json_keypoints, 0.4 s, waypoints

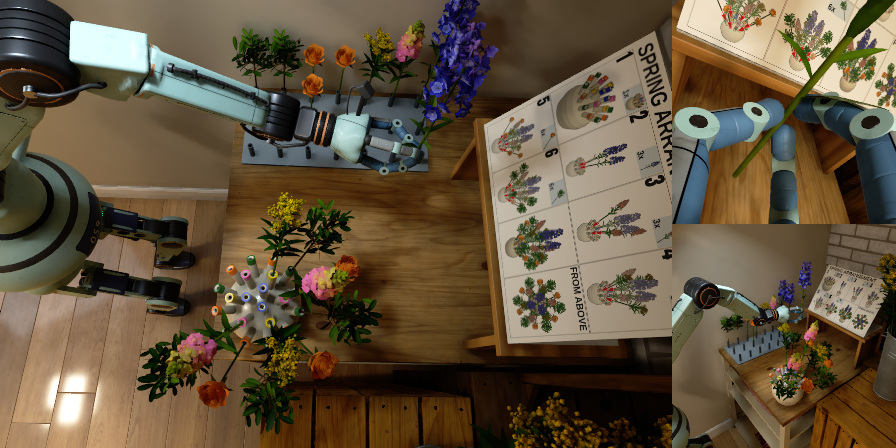R 752 45 277, 98 -19 -11, -18 -98 1, 10, tips 0 -9 144, 12 8 147, -14 8 146. Base. Camera 589 -324 955, 4 32 -95, 100 1 4
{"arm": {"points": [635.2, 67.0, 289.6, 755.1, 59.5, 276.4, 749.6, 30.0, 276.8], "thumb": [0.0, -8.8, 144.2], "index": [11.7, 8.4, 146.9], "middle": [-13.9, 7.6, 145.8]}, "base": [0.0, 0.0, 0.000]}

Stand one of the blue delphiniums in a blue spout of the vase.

{"arm": {"points": [596.2, 31.3, 355.5, 710.9, -4.3, 347.4, 703.5, -22.8, 348.0], "thumb": [0.0, -2.6, 140.9], "index": [11.0, 3.2, 145.7], "middle": [-13.2, 2.4, 144.6]}, "base": [0.0, -0.1, 0.000]}
